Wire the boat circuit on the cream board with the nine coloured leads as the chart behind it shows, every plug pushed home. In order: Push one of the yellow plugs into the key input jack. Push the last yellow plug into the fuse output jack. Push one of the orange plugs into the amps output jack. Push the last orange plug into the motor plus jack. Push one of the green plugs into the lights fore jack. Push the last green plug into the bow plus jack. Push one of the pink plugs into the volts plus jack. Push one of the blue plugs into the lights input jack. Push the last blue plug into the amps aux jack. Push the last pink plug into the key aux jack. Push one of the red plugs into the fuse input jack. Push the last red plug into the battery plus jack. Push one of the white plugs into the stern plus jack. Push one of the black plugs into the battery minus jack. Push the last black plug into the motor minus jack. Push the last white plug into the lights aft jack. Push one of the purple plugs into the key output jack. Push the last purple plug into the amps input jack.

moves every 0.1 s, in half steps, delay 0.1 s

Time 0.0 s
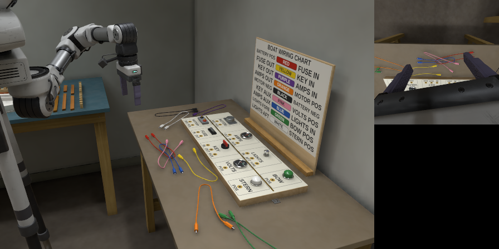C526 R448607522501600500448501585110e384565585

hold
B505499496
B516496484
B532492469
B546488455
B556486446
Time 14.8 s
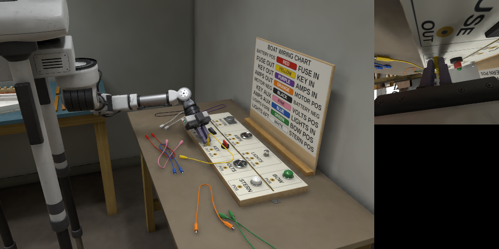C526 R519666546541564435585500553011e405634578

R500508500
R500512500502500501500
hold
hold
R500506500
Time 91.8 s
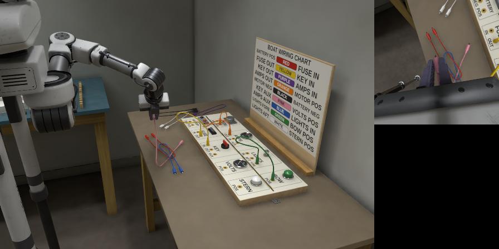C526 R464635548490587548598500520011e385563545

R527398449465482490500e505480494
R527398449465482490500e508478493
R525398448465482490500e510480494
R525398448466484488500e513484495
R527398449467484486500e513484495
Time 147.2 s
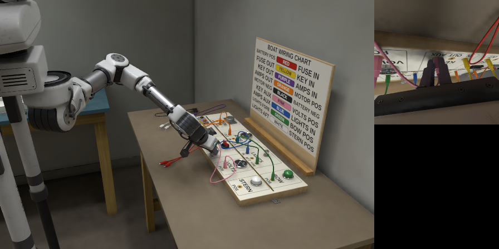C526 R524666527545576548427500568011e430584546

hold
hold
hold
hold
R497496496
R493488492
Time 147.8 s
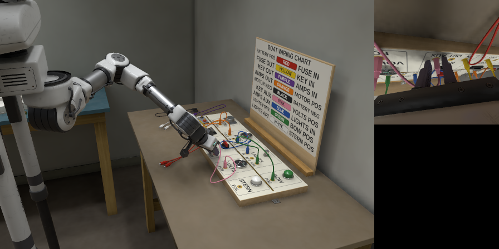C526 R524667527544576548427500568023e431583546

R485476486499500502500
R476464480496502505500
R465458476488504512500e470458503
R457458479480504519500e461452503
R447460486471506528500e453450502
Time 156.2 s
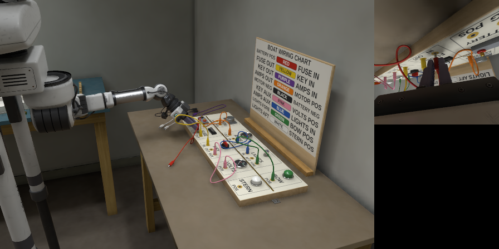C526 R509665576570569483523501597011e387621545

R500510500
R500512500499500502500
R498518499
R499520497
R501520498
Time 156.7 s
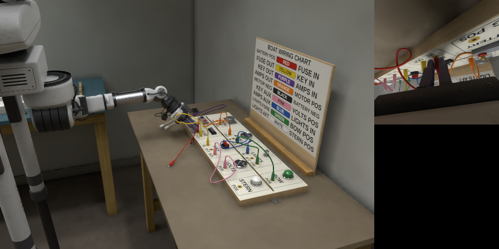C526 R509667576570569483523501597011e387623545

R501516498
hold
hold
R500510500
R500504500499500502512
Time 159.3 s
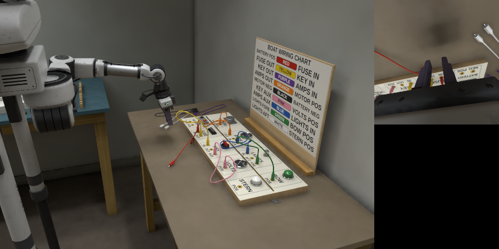C526 R477655568513599505469500595023e381583548

R459514434477462544500
R471516431473462543500
R485518429469460541500
R498522426468460540500
R509524425465460536500e561534507
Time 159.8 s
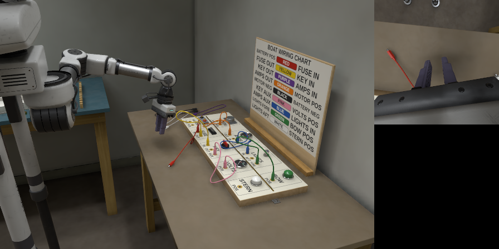C526 R467658552477596483439499579023e393580550

R516524425465464532500
R523522429467466527500
R532520433474474521500
R542518440481482513500
R550514446490490506500
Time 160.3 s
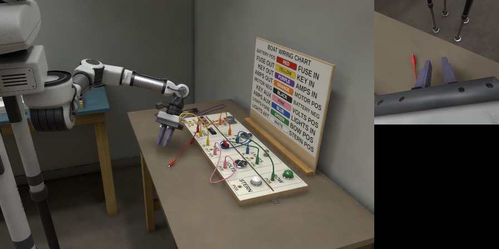C526 R472663534464579450418498557023e407591551

R550512455e545514495
R540506468e536506495
R525504481e526504497
R513502491e510500498
hold
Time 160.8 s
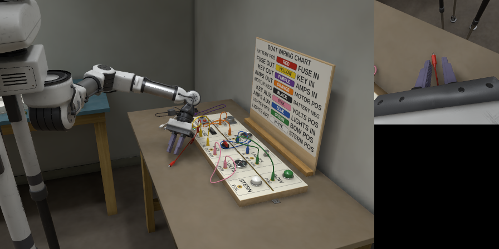C526 R482666524463575445416498554023e416595550

hold
hold
hold
hold
R497506496
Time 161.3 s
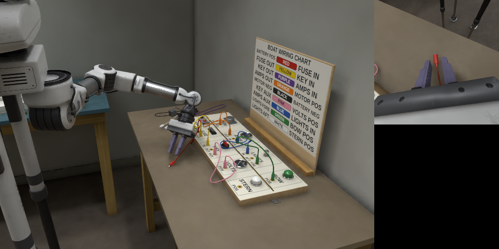C526 R483666523464576445416498554023e417595550

R495514491500502500500
R495526482500506500500
R494532480500508500500
R495532482
R496526489
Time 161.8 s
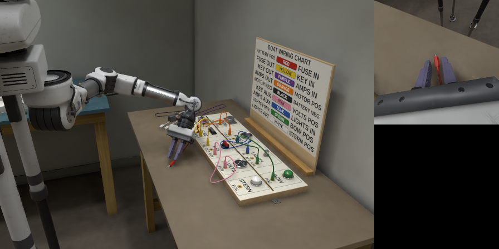C526 R481671520462575447418498557023e417597550

R498520495
R499514497
R500510500
R500506500
hold
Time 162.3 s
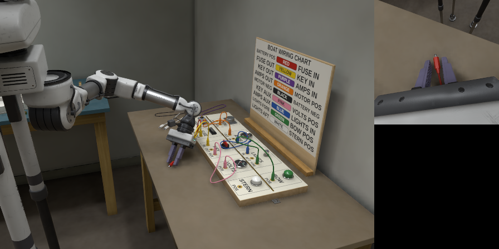C526 R481675519462575447418498557023e418600550

hold
R500506500500500500477
hold
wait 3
R500506500
hold
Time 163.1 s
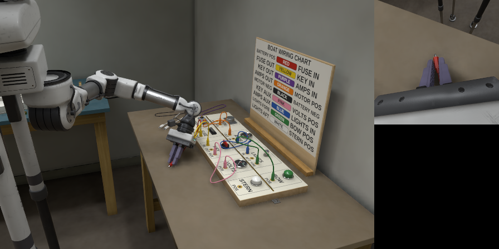C526 R481675519462575446418499557011e418600550

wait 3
R499494502
R496480509e492482503
R484462524504504495500e480464506
R471452542511506492500e464450510
R457458566520512485500
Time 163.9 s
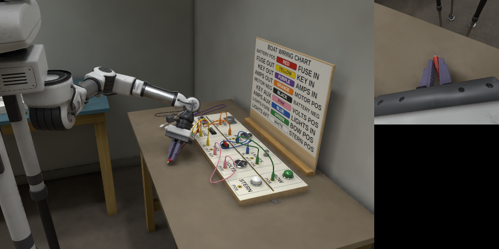C526 R479670522462577449419499558011e416597550

R449472589528518478500
R451482607537522469500e413446501
R461490619541526464500e411450495
R483490625543526461500e418460492
R500492629540526457500e423480490
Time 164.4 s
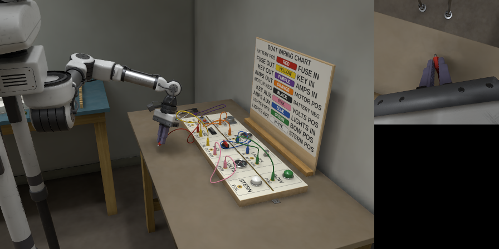C526 R469664547477595478430499571011e397584551

R514492629539526455500e432494490
R524490627538528454500e434508489
R542484616535526450500e443524490
R563480601531526448500e459536494
R586472583529526448500e477546498
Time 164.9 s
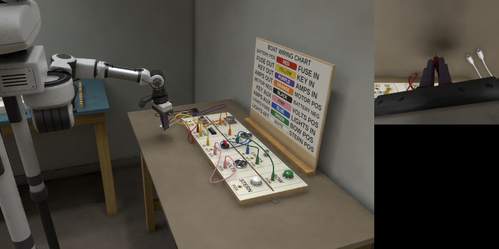C526 R475661577515598510448500585011e381583548

R601470571528526447500e496556503
R606472562525524448500e510562503
R599482552519522451500e516568503
R579500540514516462500
R554528526508510473500
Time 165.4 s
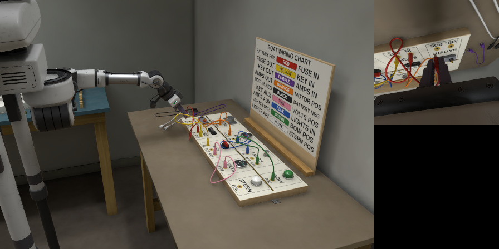C526 R498656593557580520468499595011e380596549

R529536514
R512536503501502494500
R503520499
R501510498
hold
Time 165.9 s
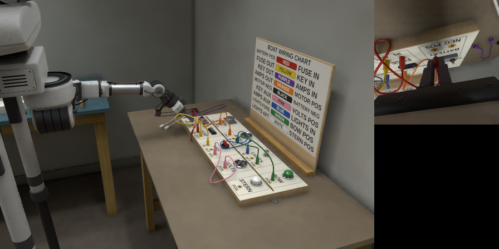C526 R504662595565574520471500596011e383607548

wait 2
R500506500499500497500
R502512501500500496500
R500516500
R500514500
R500512500
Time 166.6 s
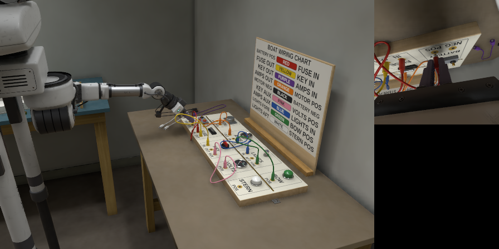C526 R504664595566572520471500596011e382609548

R500510500
R500512500499500502500e503498499
R500518500e504498500
R501520498
R501522498
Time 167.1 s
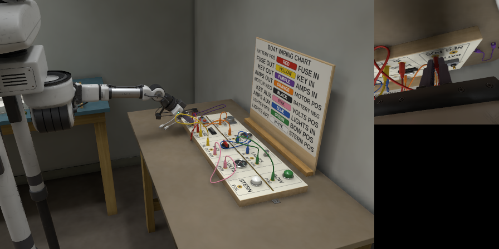C526 R504666595566573520471500596011e383609548

hold
hold
R500510500
R500504500499500502512
hold
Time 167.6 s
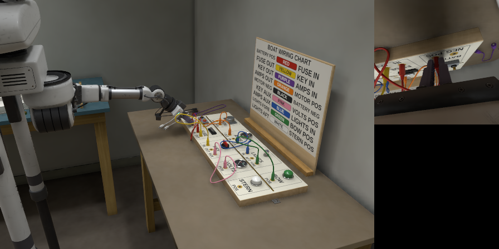C526 R504667595566572520471500596011e382610547

hold
hold
R500498500
R496494498
R490488497
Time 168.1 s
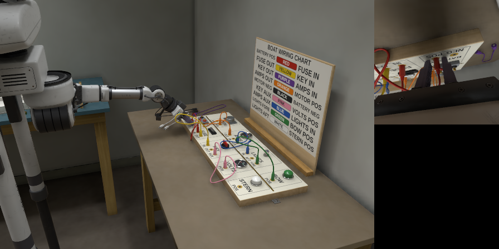C526 R504667595566572520471500596023e383610548

R480478495
R469466492499498502500
R455454487497496510500
R445444480494492517500e467432500
R433438473488488530500e473406500
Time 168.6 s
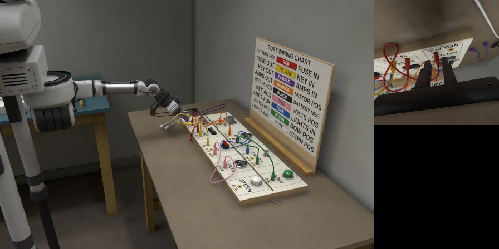C526 R496660593563575521469500595023e377606547

R421438467483484541500
R416446462479480550500
R414460461475478552500e516408499
R421472462474480550500e519424498
R430478466477482542500e519442498
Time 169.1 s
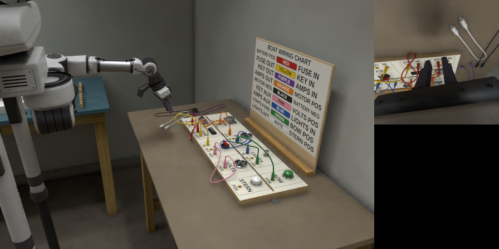C526 R476646585528595515454500589023e374583546

R448486475484488530500e514464498
R465490485489492519500
R483496494493496510500
R495500497
hold
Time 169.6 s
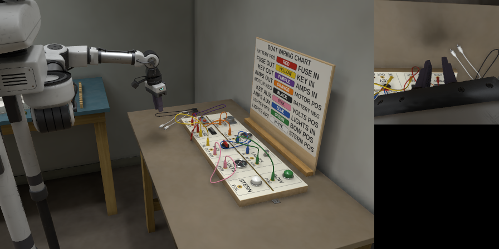C526 R466643581508599506447499585023e376574546

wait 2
B500501500
B501504500
B502508500
B504513500
B505517500
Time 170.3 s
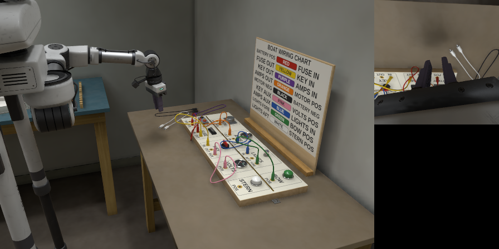C526 R466643582508599506447499585023e377574547

B506521500
B507525500
B508529500
B509532500
B510535500
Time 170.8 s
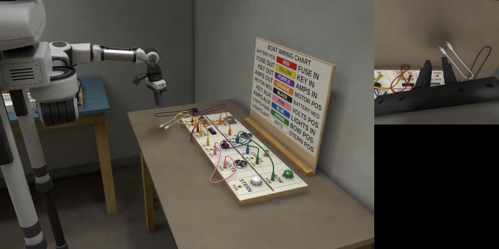C526 R466643593508599506447499585023e376574559

B511538500
B512541500
B512544500
B513545500
B513546500
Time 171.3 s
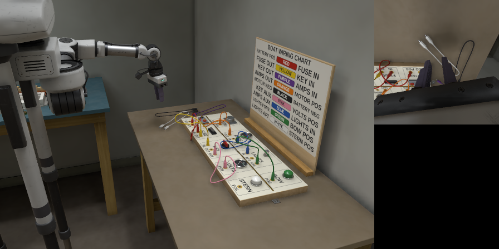C526 R465643614508599506447499585023e376574579

B514547500
B513548500
B514548500
B513548500
B513547500
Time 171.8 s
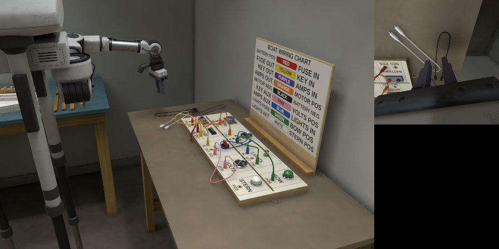C526 R464643638508599506447500585023e375574603

B513546500
B513545500
B512543500
B511540500
B511537500
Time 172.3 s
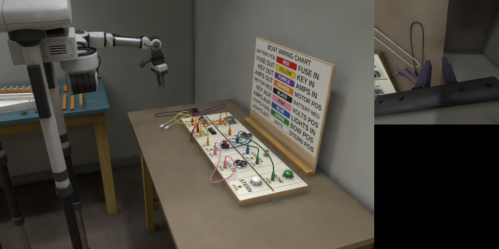C526 R464644662508599506447500585023e374574627

B510535500
B509532500
B508528500
B507524500
B506520500
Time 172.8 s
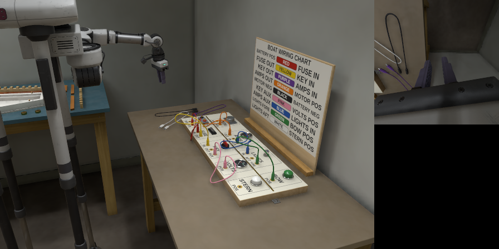C526 R463644680508599506447500585023e373574645

B504516500
B503512500
B502507500
hold
hold
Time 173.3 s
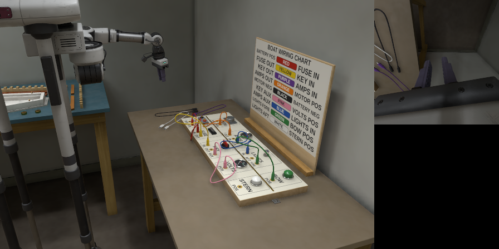C526 R463643688508599506447500585023e373574653

hold
hold
hold
R502500487498498504500
R504500469494496508500
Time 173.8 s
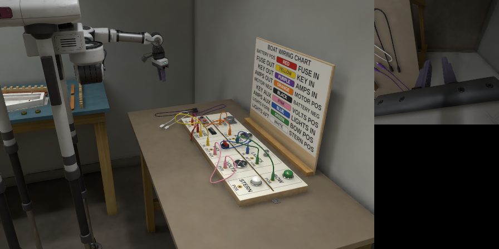C526 R463643687508599506447499585023e373574653

R508502437489492515500
R512506410485486522500e538480505
R513506384480482528500e552480507
R516504370476480531500e563482508
R516504366472480531500e565494509
